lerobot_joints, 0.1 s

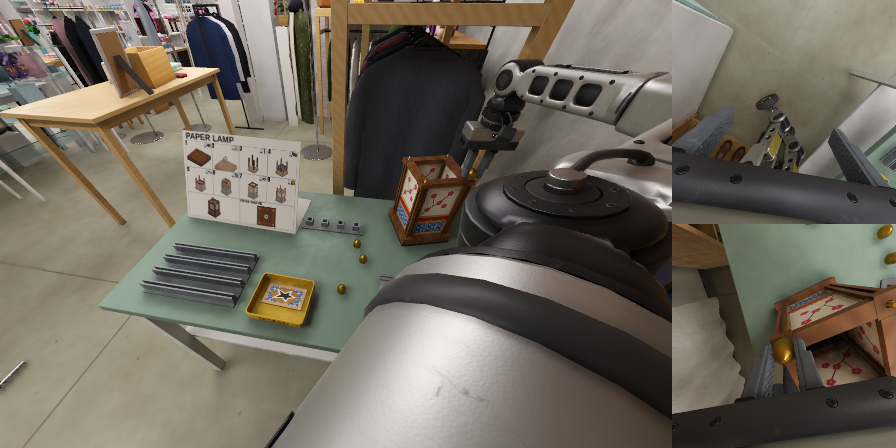R joints 76 119 -83 84 97 -86 -161, 147 -675 259, 0 0 -100, 82 57 0, 23. L joints 110 105 -86 132 103 -111 81, 240 400 331, 0 0 -100, 79 -62 0, 110. Torso joints 458. Base. Head -50 45. Camera 92 -62 574, 46 -54 -71, -77 -64 0
{"right_j1.pos": 75.9, "right_j2.pos": 119.4, "right_j3.pos": -82.6, "right_j4.pos": 83.6, "right_j5.pos": 97.2, "right_j6.pos": -86.0, "right_j7.pos": -160.6, "right_grip.pos": 21, "left_j1.pos": 109.9, "left_j2.pos": 104.7, "left_j3.pos": -85.9, "left_j4.pos": 132.0, "left_j5.pos": 102.5, "left_j6.pos": -110.6, "left_j7.pos": 81.3, "left_grip.pos": 100, "t1.pos": 458.5, "forward.pos": 0.0, "left.pos": 0.0, "turn_left.pos": 0.0, "pan.pos": -49.9, "tilt.pos": 44.9}

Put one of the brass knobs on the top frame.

{"right_j1.pos": 75.9, "right_j2.pos": 119.3, "right_j3.pos": -83.0, "right_j4.pos": 83.7, "right_j5.pos": 97.2, "right_j6.pos": -85.6, "right_j7.pos": -160.5, "right_grip.pos": 0, "left_j1.pos": 109.9, "left_j2.pos": 104.7, "left_j3.pos": -85.9, "left_j4.pos": 132.0, "left_j5.pos": 102.5, "left_j6.pos": -110.6, "left_j7.pos": 81.2, "left_grip.pos": 100, "t1.pos": 458.5, "forward.pos": 0.0, "left.pos": 0.0, "turn_left.pos": 0.0, "pan.pos": -49.8, "tilt.pos": 44.9}
